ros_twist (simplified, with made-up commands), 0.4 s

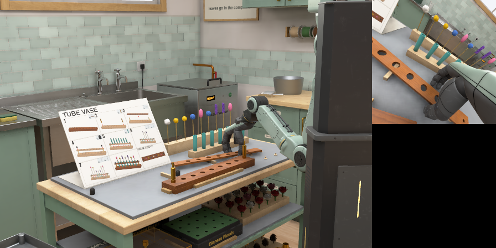R 527 277 32, -1 0 -100, 83 56 0, 57, tips 20 18 148, 31 93 150, 8 95 150, -13 48 79. Base. Camera -1382 484 592, 98 0 -22, 0 -100 -1

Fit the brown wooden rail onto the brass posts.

twist: {linear: {x: -0.012, y: 0.020, z: 0.013}, angular: {x: 0.02, y: 0.00, z: -0.02}}
gripper: {position: 0.059}
thumb: {thumb_x: 0.000, thumb_y: -0.007, thumb_z: -0.002}
index: {index_x: 0.000, index_y: 0.007, index_z: 0.000}
middle: {middle_x: -0.001, middle_y: 0.002, middle_z: 0.000}
ring: {ring_x: 0.000, ring_y: 0.000, ring_z: 0.000}
cmd_vel: {linear: {x: 0.000, y: 0.000}, angular: {z: 0.000}}
